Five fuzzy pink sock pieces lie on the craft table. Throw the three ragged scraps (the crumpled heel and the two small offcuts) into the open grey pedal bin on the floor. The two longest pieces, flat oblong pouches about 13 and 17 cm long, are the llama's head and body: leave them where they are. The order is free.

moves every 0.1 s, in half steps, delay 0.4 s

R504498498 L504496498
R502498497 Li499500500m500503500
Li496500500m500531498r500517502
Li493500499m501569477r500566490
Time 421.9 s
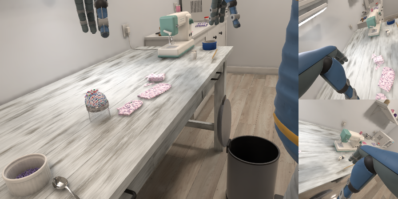C523 R581536535500600500470500595154t526483696i537667699m507668700r478668694e624389436 L454521461500600500530500405154t526517696i537333698m507332700r478331694e482369363

Li492500499m503585440r502593454
L503496499i494500499m503562433r504579417
L503496499m503526453r504536427
hold
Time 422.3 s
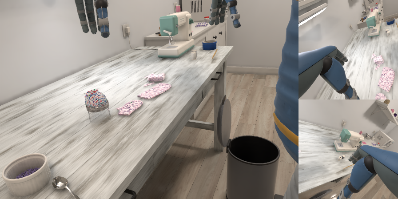C523 R581536535500600500470500595154t526483696i537667699m507668700r478668694e625389436 L454521461500600500530500405149t526517696i534333698m507352699r478343695e482369363

Lm500502490r500500489
Lm500500492r500500497
R504498498 Lt500498501i499505502
R516486500 L512504507t500490502i499518503m500500498
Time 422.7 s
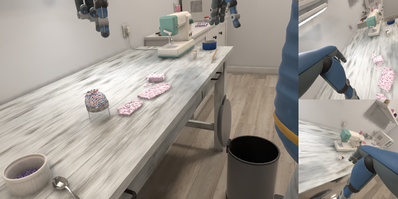C523 R581536535500600500470500595154t526483696i537667699m507668700r478668694e625389436 L454521461500600500531500405110t526518696i527334697m511429628r482436612e483369363

R532472505 L526516523t500489502i500519502
R553450514 L540528538t500487501i500513500
R570434520 L551538550t500489500i500508499
R582424522 L557542556t500490500i500511500
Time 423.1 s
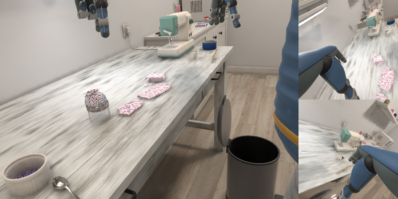C523 R581536535500600500470500595154t526483696i537667699m507668700r478668694e625389436 L454521462500600500530500405108t527516697i527336698m511430620r482435607e482369363

R589420524 L559544557t500490499i500512500
R582426520 L559544557t500490500i500512500
R569436517 L559546557t500490500i500512500
R548454510 L559546557t500489500i500512500
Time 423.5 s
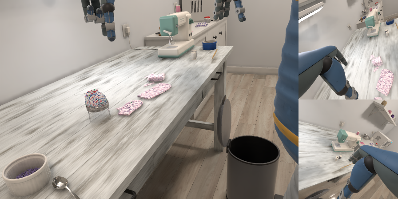C523 R589529538500600501470500595154t526483696i537667699m507668700r478668694e633384437 L460526467501600499530499405081t527500698i526356700m511430620r482435607e485371370

L558546559t500490500i500512500
R512488500e541516525 L559546557t499490500i500512500
Re524518522 L559546557t500490500i501512500
L559546557t500490500i501512500
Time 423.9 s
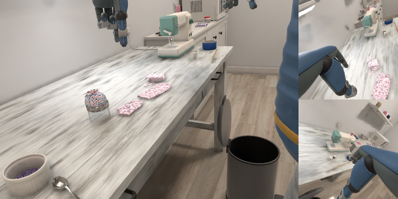C523 R601518541500600501470500595154t526483696i537667698m507668700r478668694e653378440 L468533476500600499530499405060t527488698i527373700m511430620r482435607e492376383

L559544557t500489500i500505500
L559544557t500489500i500504500
L559544557t500487500i500502500
R502498497 L558544559t500496499i500507499m500500499r500500499
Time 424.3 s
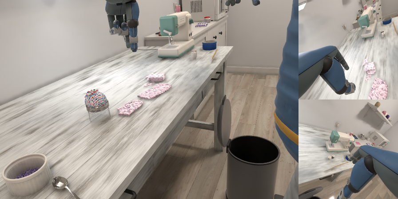C523 R603516542500600500470500595154t526483696i537667698m507668700r478668694e661377441 L477541486501600499530499405040t526475698i527387700m511430619r482435607e499382394

L557544556t500499500i500501500m500499500r500500499
L554542554t500497499i500503499
L550538549t501488498i501508498m500500497r500500497
L537526535t500496500i500499500m500500501r500500501
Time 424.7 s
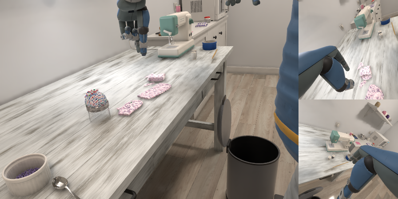C523 R603516542500600500470500595154t526483696i537667698m507668700r478668694e661377441 L485549495501600499531499405024t527461698i528392700m511430619r482435607e508389404

Lt500498500i500502500m500501500r500500499
Lt499504501i499494501m500500502r500500502
R499496494 Lm500500501
hold
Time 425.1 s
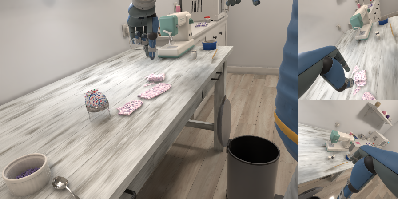C523 R603516542500600500470500595154t526483696i537667698m507668700r478668694e661377441 L493556504501600499530499405014t527454697i529399698m511430617r482435604e516397411

hold
hold
hold
hold
